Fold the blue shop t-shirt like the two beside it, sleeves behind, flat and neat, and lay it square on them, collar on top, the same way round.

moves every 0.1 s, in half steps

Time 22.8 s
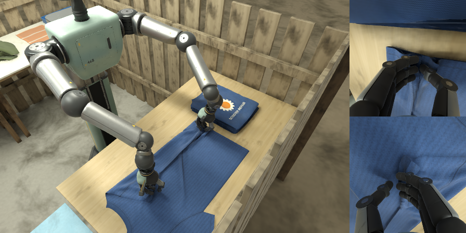C546 R464758383500600500401500512008t500458645i523486639m500483637r477486639e403654413 L529761480479596517575528439003t500535644i523513639m500515637r477513639e506654521

L508506494
L505506496
hold
hold
hold
hold
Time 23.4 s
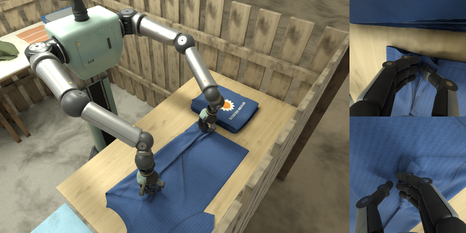C546 R464758383500600500401500512008t500458645i523486639m500483637r477486639e403654413 L530761479479596517575527439003t500536644i523513639m500515637r477513639e505655519

hold
R498498501t500501500i500513504m500513505r500513504 L497506502500500500500t500492502i500486505m500487506r500487505
R498496501t500505500i500534508m500537510r500534508 L497504502t500482501i500473507m500465510r500473507
R497490500500502500500t500508500i500532507r500532507 L495500504500500500500t500480500
R494486499t500511500 L494494505499500498500t500483499i500481503r500480503
R491482502500504500500t500512500 L495486504t500491500i500487502m500491501r500488502
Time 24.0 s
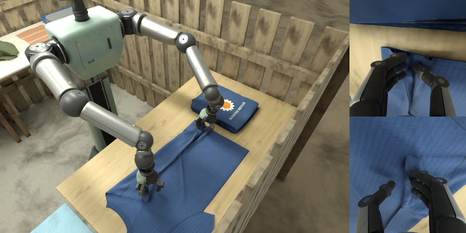C546 R464757383500600500401500513035t500464645i523517646m500516646r477516646e402652412 L530761479480597516575526439017t500518645i523488646m500483647r477488646e506654521

R490480503500504500500t500512500 L497482502498500497500t500502500i500492501
R489478499500506500500i500499500m500499500r500499500 L497480502496500495500t500506500
R487480500502506499500t500506499i500493499m500493499r500494499 L497480502496500495500t500506500r500498500
R484484500500506500500t500501500i500501500m500501500r500501500 L497484502496500495500
R480490498500508500500t500503500i500502500 L496486501496500495500
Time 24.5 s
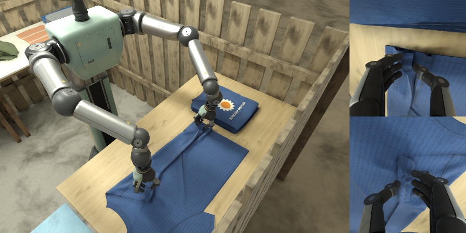C546 R461751383500600500402500518023t500475645i523516646m500516646r477517646e398648409 L530756479484598513576521438023t500521645i523480647m500480647r477480647e509649527

R476496498500510500500t500503500m500504500 L495494504496500495500
R470500498500512500500 L494498505495500494500
R465500497500514500500i500501500 L492498503493500495500
R460500498500514500500 L491498505493500495500
R455502497500514500500 L491500507495500494500
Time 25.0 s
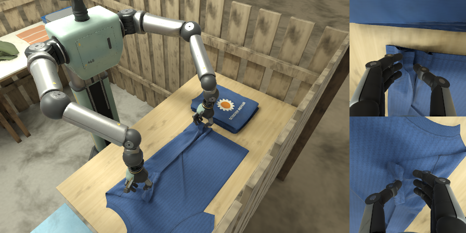C546 R453751382500600500405500530025t500478645i523520647m500520646r477520647e389647404 L529755480489599509577514437023t500521645i523480647m500480647r477480647e512647534

R452504497500514500500 L489502506495500494500
R446504496500514500500 L489502506495500494500
R445504498500514500500 L488502507495500494500
R445504498500516500500 L488500507495500494500
R446504496500516500500 L489500506494500492500
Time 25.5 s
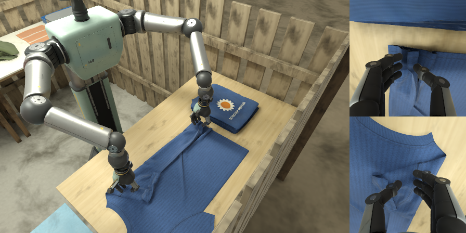C546 R439752380500600499410500543024t500478645i523520647m500520646r477520647e375647398 L526755481495600505577507437023t500521645i523480647m500480647r477480647e515646540

R449506497500514500500 L491502505494500492500
R452506500503514500500 L491502505493500495500
R457506500501514502500 L492502503495500497500
R464506500500514500500 L495504504498500497500
R472508499500514500500 L497506502
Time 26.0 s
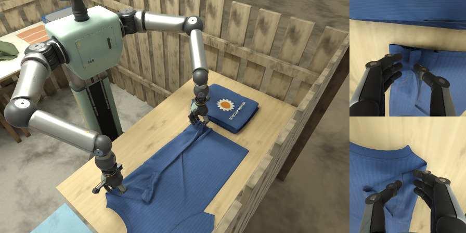C546 R427753380500600500416500555024t500478645i523520647m500520646r477520647e364647395 L524756482500600500578500437023t500521645i523480647m500480647r477480647e516645545

R477508500500512500500 L497510502
R483510501500508500500 L498512501
R487514503500506500500 L498514501
R488518501 L497516502
R490520500500502500500 L497514502
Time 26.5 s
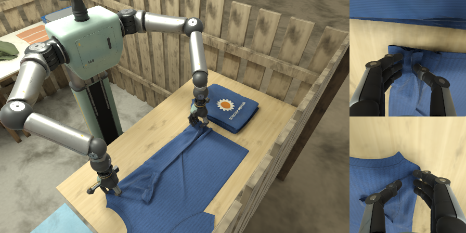C546 R423757380500600500421500561024t500478645i523520647m500520646r477520647e360649394 L524759482500600500578500437023t500521645i523480647m500480647r477480647e516647544

R493520501500504500500 L498512501
R494516502 L500512500
R497514502500502500500 L498510501
R496512501 L498508501
R497508502
